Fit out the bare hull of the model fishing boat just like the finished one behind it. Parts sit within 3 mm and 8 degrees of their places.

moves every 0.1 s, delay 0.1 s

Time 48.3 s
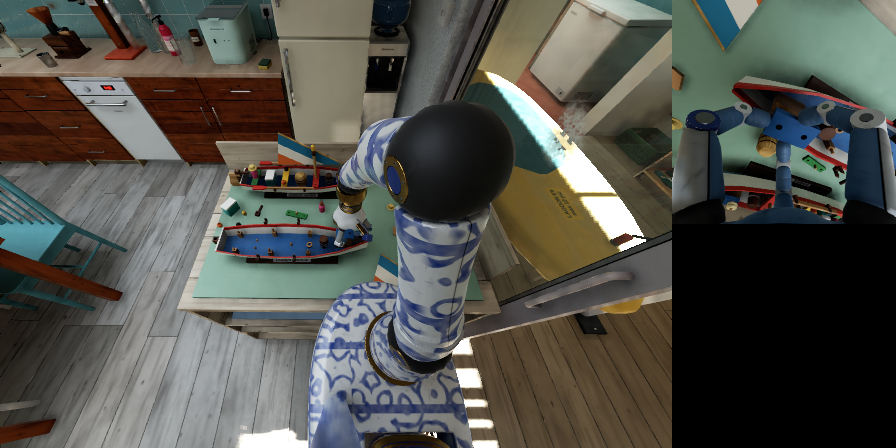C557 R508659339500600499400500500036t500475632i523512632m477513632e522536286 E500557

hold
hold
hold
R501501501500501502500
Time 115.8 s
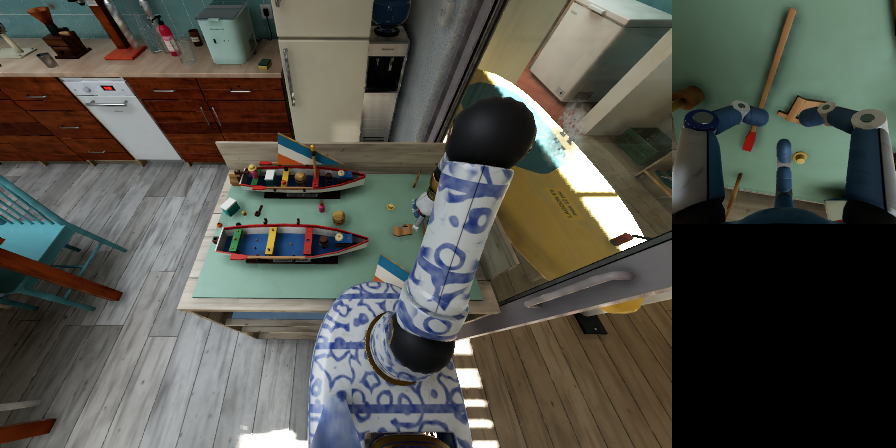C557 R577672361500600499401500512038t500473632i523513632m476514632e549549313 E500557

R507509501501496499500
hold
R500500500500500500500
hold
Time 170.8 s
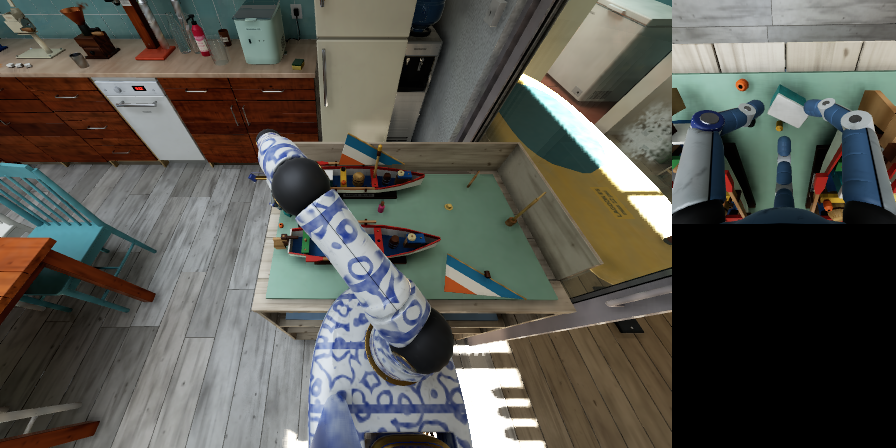C557 R452666381500600500551500586052t500466647i530517647m471517646e485573313 E500557

R502519503t500505499i494497498m505497499
R501523502t500502500i498499500m501499500
R500521500t500503499i497498499m502498499
R500512500t500499501i501501501m499500501
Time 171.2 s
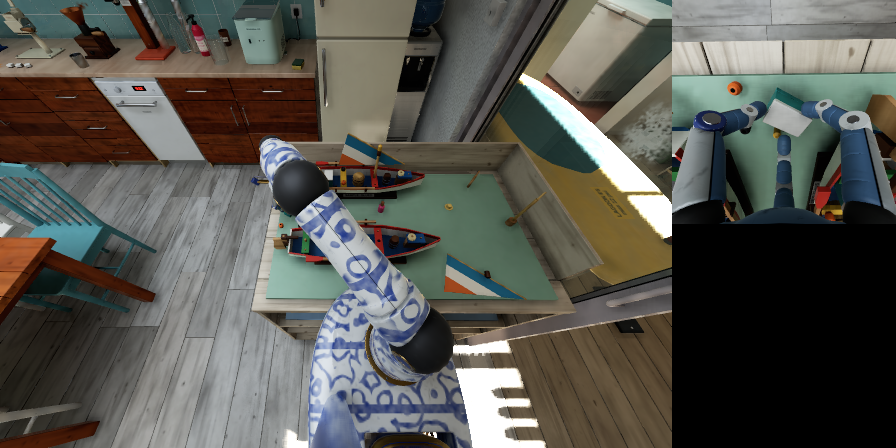C557 R452673382500600500551500586045t500469646i526515646m473516646e484576314 E500557

Rt500499500
hold
hold
Rt500503500i497498500m503499500
Rt500505500i495497500m505497500
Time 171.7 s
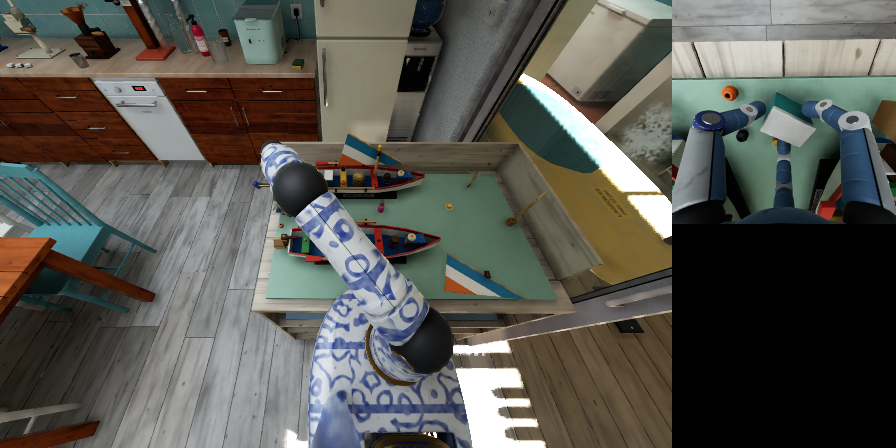C557 R452676382500600500551500586048t500468647i527516647m472516647e484577315 E500557

hold
Rt500505500i495497500m505497500
Rt500505500i495497500m505497500
Rt500500499i498499500m501500500
Rt500503499i495497498m505497498
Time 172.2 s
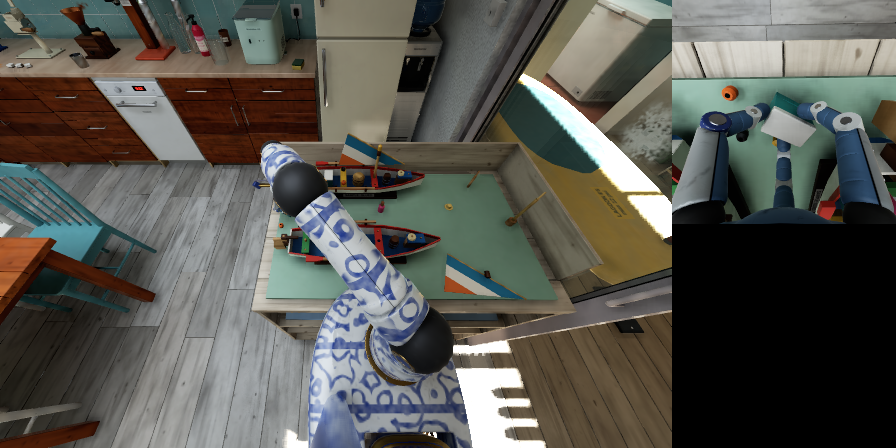C557 R452676382500600500551500586036t500474647i522513647m477513647e484577315 E500557

Rt500506497i491495495m510495495
Rt500509497i488494494m513493494
R500500500
Rm512495495
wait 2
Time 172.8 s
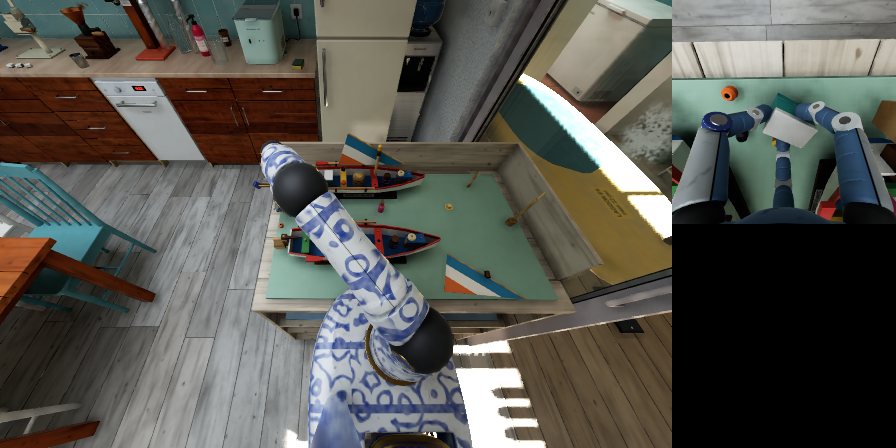C557 R452676382500600500551500586032t500476646i521511646m478511646e484577315 E500557

R501491499
R501480499
R503468496i488497495
R506459492500499501500
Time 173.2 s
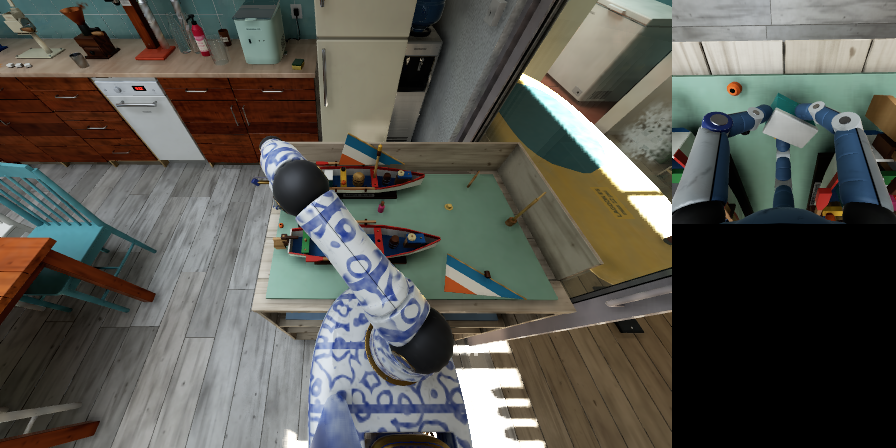C557 R453671381500600500551500586032t500477646i521511646m478511646e484575314 E500557

R512456485500496501500
R517458479500492500500
R522466472500489499500t500505498m513496495
R527475467499487499500
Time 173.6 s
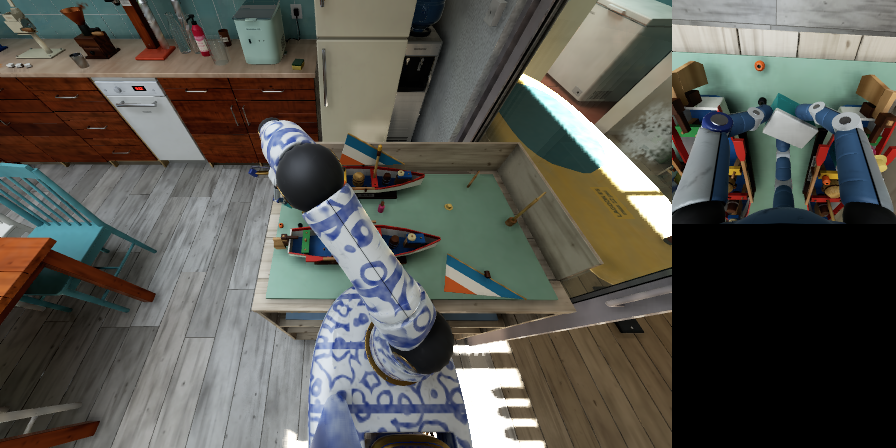C557 R458653375498600501544500590032t500477646i521511646m478511646e490561307 E500557

R530485462499486499500
R533492459499484499500
R536499455500482499500
R538505452500482500500
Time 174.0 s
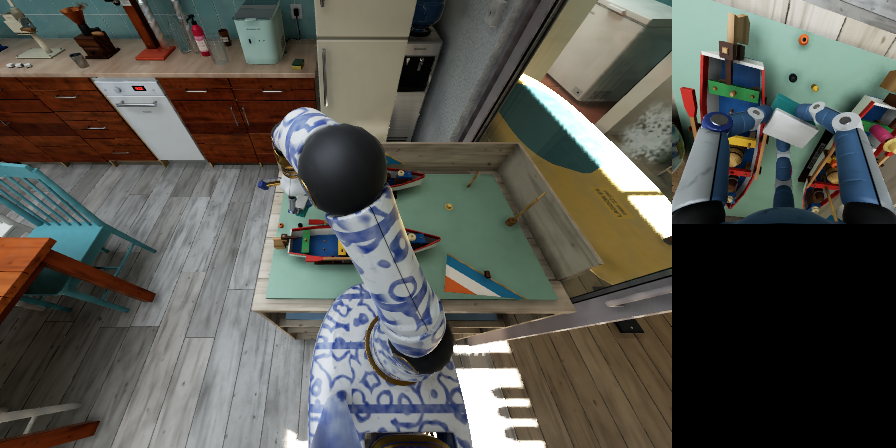C557 R472647358499600501523499597032t500477645i521511646m478512646e501546294 E500557

R535511456499484500500
R529516463499488499500
R521523473499491499500
R515526480499494499500
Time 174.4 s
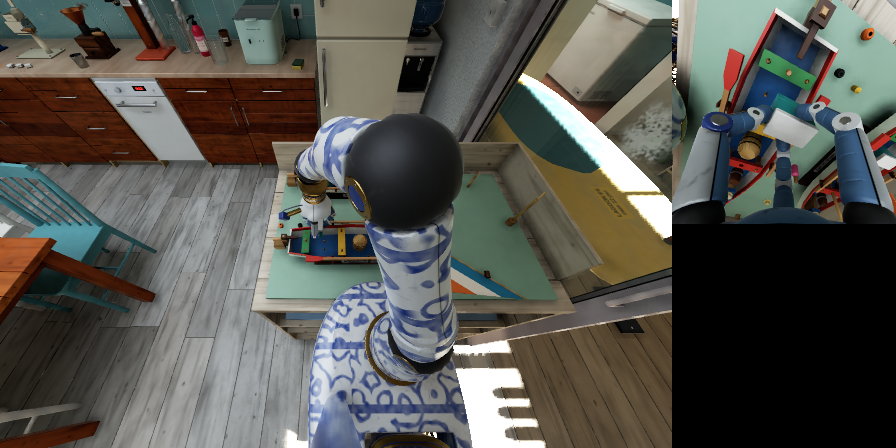C557 R485652341498600501502499600032t500477645i521511646m478512646e513538284 E500557

R509524490
R504518496i487497495m513497495e490505506
R501510499
hold
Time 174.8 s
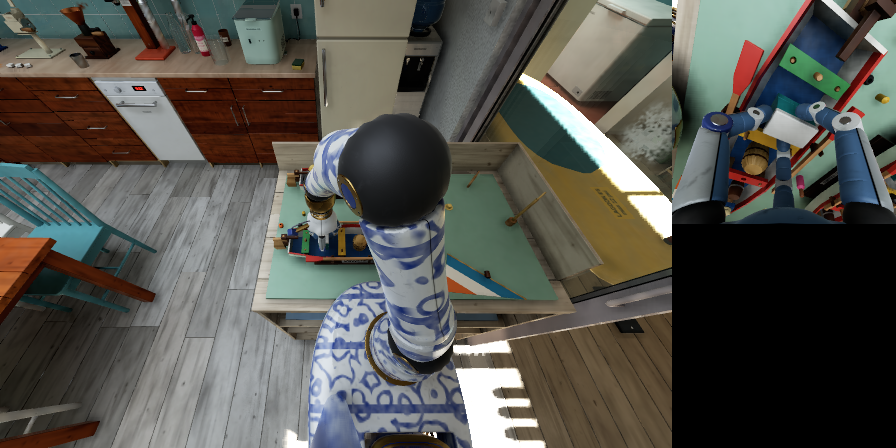C557 R489662337499600500499500600032t500477645i521512646m478512646e512539286 E500557

hold
Rt500504499i488498496
hold
Rt500503499
Ri487497495
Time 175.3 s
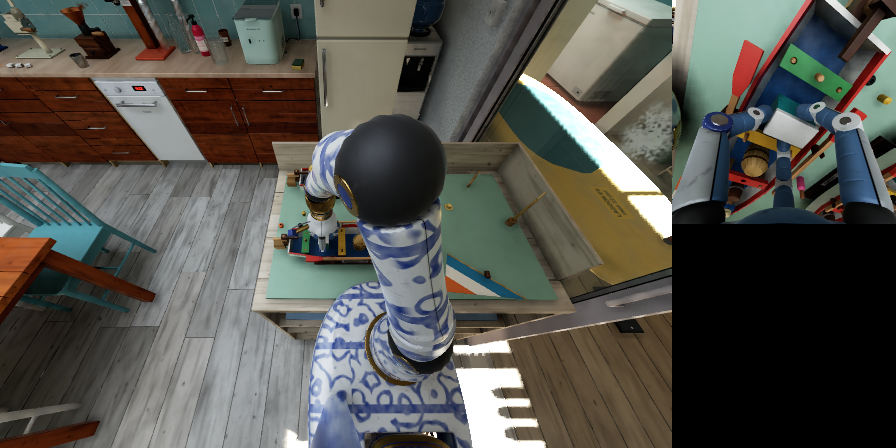C557 R489662337499600500499500600032t500477646i521512646m478512646e511539286 E500557

hold
R500500500
R499501499501500499500m514497495
R499502499
R499503499501501499500i487498495
R500504500
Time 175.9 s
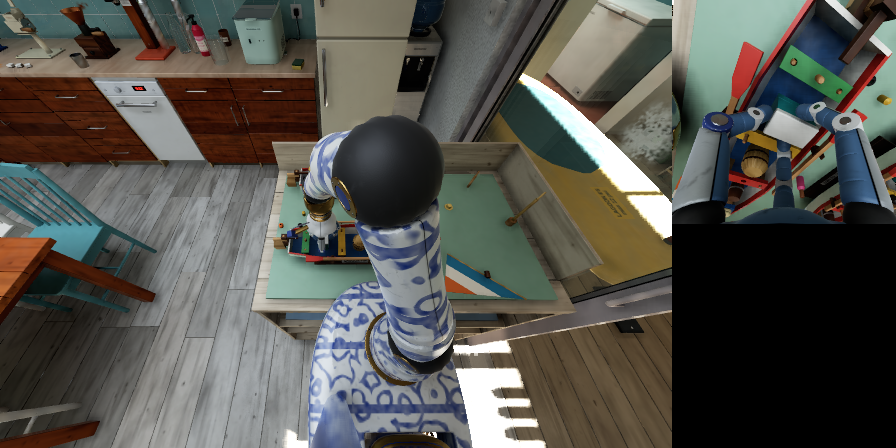C557 R488663337500600501499499600032t500477646i521512646m478512646e510539286 E500557

R500505500
R500505500
R500505500
R500505500
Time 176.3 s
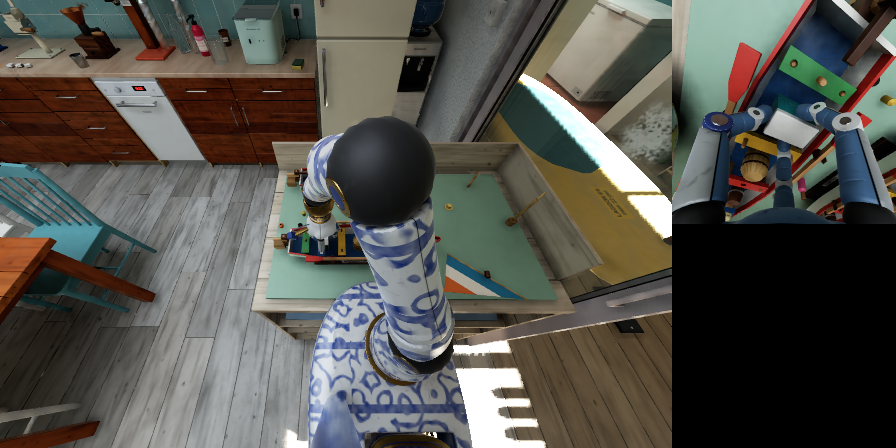C557 R488665337500600502500498600032t500477645i521512646m478513646e509540287 E500557

R500505500t500502499m514497495
R500504500
R500503500
R500501500
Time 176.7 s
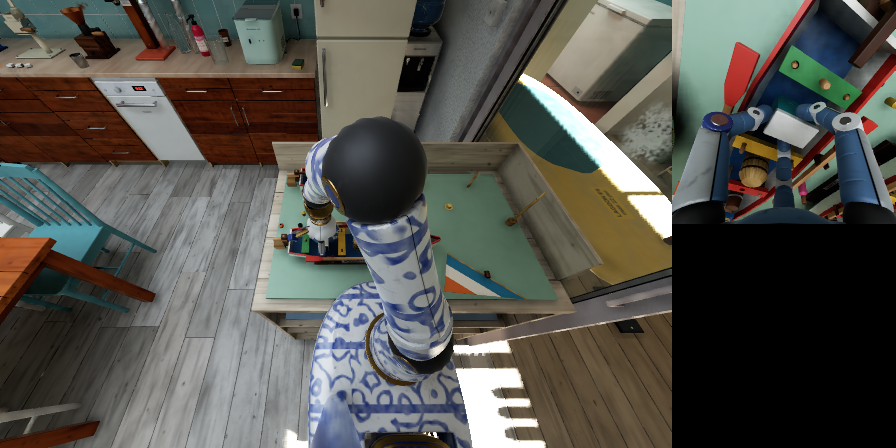C557 R488667337501600501500499600032t500477645i521512646m478513646e508541288 E500557

R500500500
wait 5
Ri488497496m513496496
Rt500501500i494499498m507499498
Rt500499500i500500501m501500500
Ri501501500m499501500
Rt500498500i501501500m499501500
Rt500498500i502501499m498501500
Rt500497500i502502500m498501500
Rt500498500
hold
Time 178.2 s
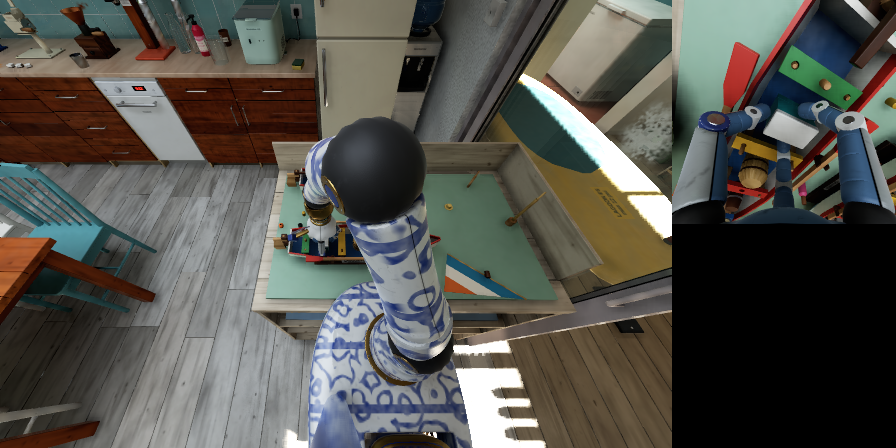C557 R488667337500600502500498600040t500473646i524514646m475514647e508541288 E500557

Rt500498501i501501500m500501500
Ri502501500
Rt500498501
hold
Ri500499500
R500493500
R500484500i499500500
R504475503
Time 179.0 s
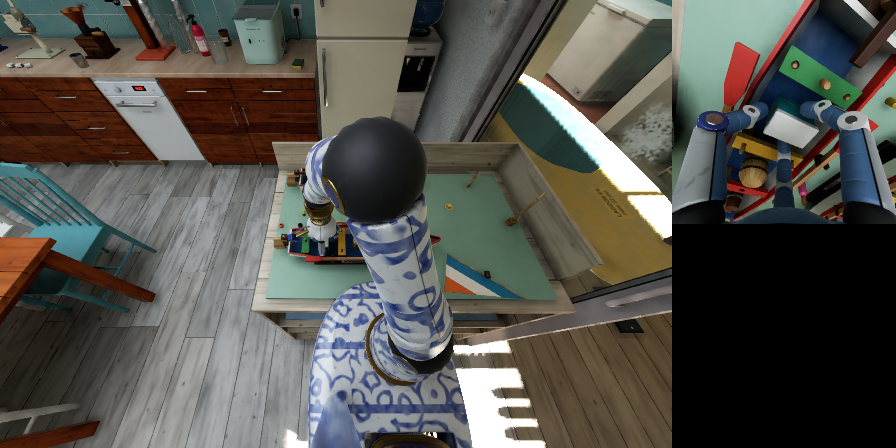C557 R488666337500600501500499600043t500471647i526514646m475515647e508540288 E500557

R510470508500499500500
R522474518500498500500
R536484531499497500500
R546494540499496500500
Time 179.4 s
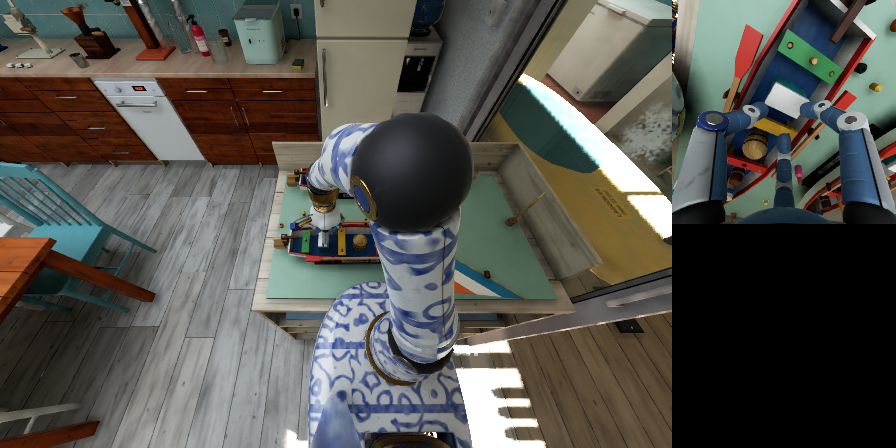C557 R493655341500600502498498600043t500471647i525515646m474515647e515537284 E500557

R551501545500496500500
R553505546500495500500
R554506546500494500500
R554507546500494500500
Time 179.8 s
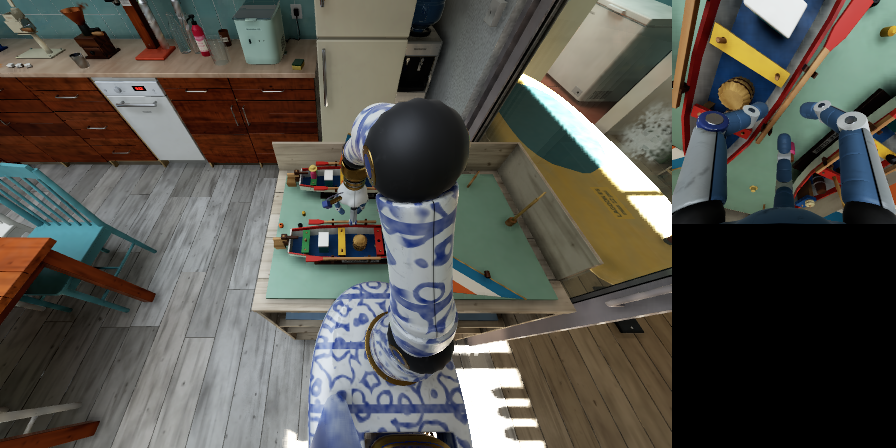C557 R514654359499600500492500600043t500471647i525515646m474515647e518540296 E500557

R553508546500494500500
R548512541501495499500
R540518535501497499500
R527521523501498500500
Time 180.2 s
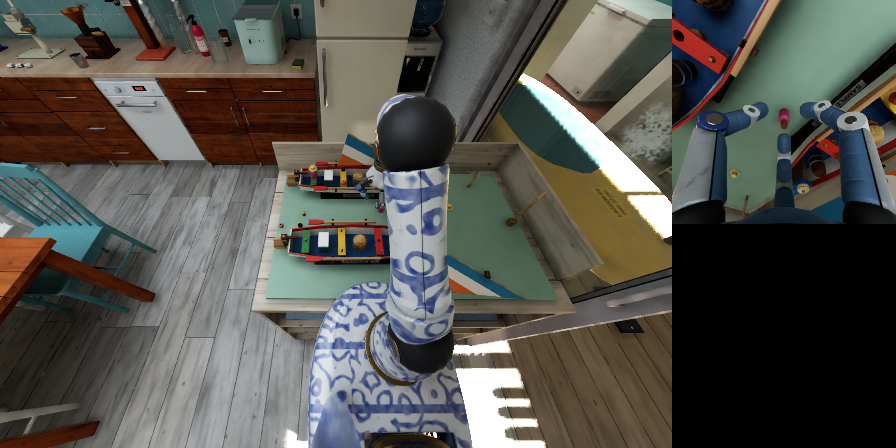C557 R536658378499600499483501599043t500471647i525515646m474515647e524549312 E500557

R513520512
R504514504
R500506501
hold
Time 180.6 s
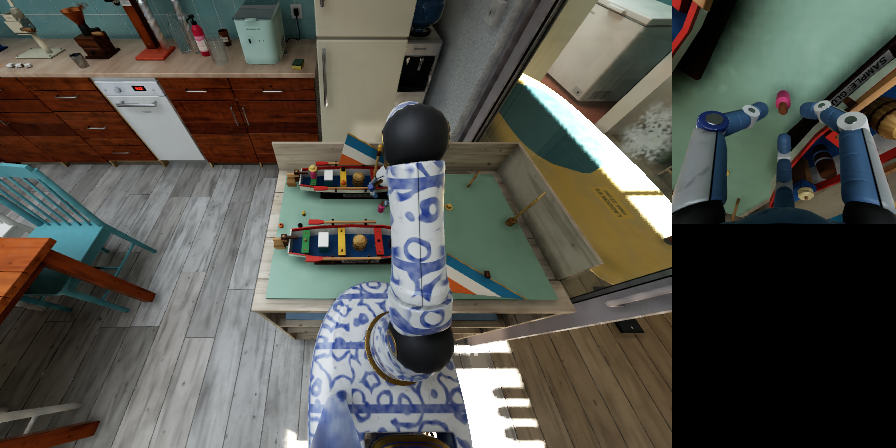C557 R543666385499600499481500598043t500471647i525515646m474515647e528556321 E500557

hold
hold
R500507499t500503500i498498500m503498500
R501515499500501499500t500505500i496497500m505497500
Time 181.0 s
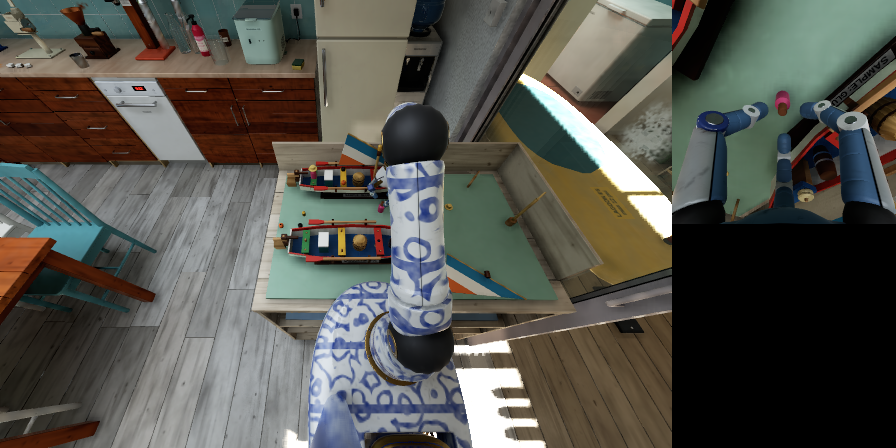C557 R543667385499600500481500598042t500471647i525515646m475515647e528556321 E500557

R501521500
R500524500t500502499i497498499m503498499
R500522500t500506498i493496498m508495497e497511509
R501516500t500501500i499500500m500499500
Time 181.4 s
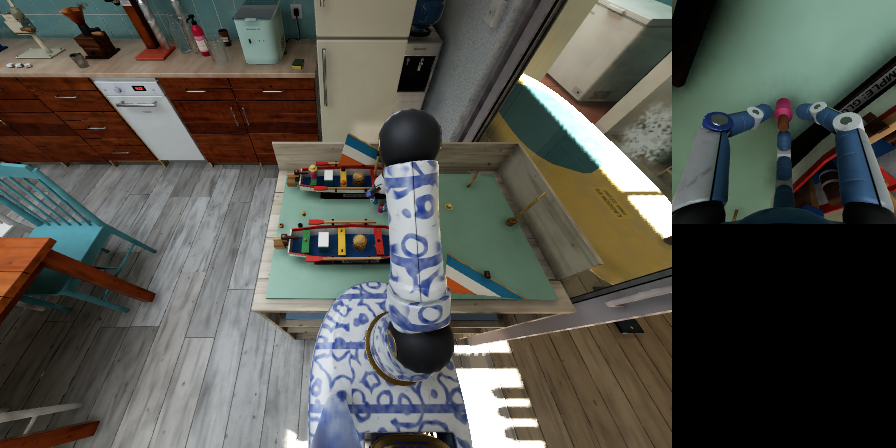C557 R544676384500600500482500598032t500476646i521512646m479512646e528559324 E500557

R500508500
Rm497502501
hold
Rt500499500
Rt500502500i499499500m502499500
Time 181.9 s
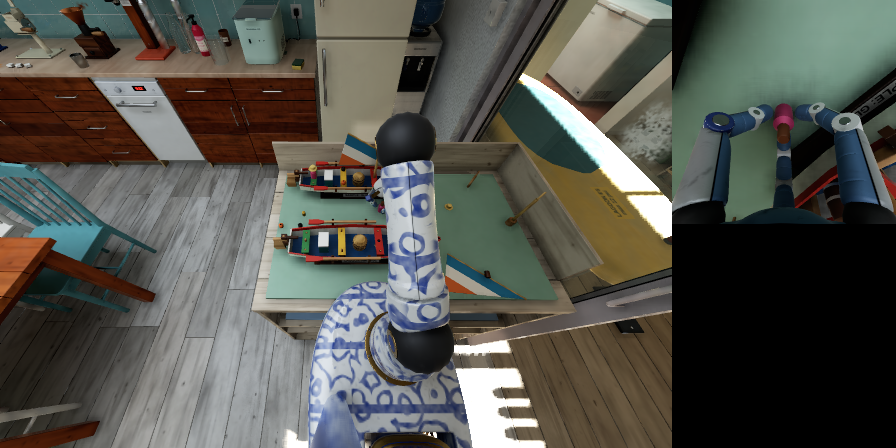C557 R544679385500600500482500598031t500477646i520512646m480512646e527562326 E500557

Rt500505500i497498500m504498500
hold
Rt500504500i497498500m504498500
Rt500505500i497498500m504498500
Ri497498500m504498500
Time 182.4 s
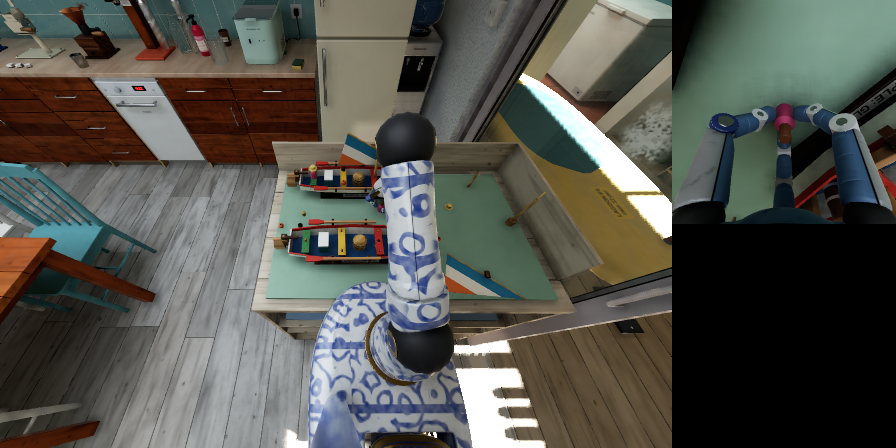C557 R544679385500600500482500598023t500481646i517510646m483510646e527562326 E500557

Rt500501500i500499500m501499500
Rt500503498i496497498m505497497
Rt500506496i491495495m509494495
Rt500509496i489494494m511493494
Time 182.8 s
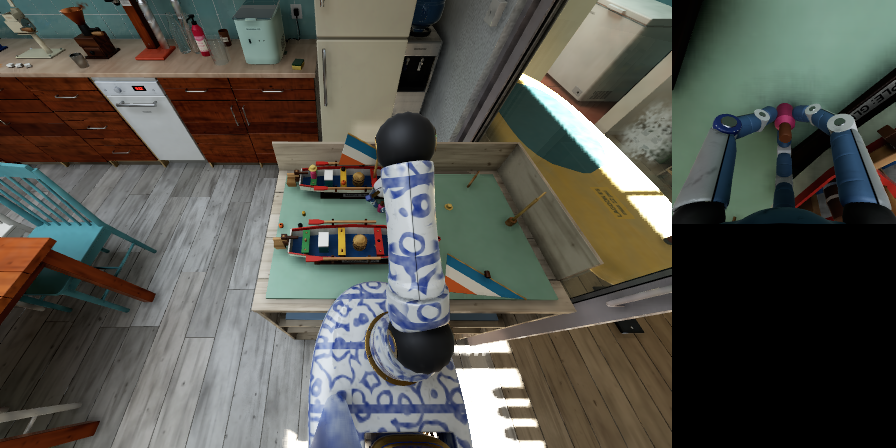C557 R544679385500600500482500598021t500482647i517510647m484509647e527562326 E500557

Rm510494495
Ri491495496
hold
hold
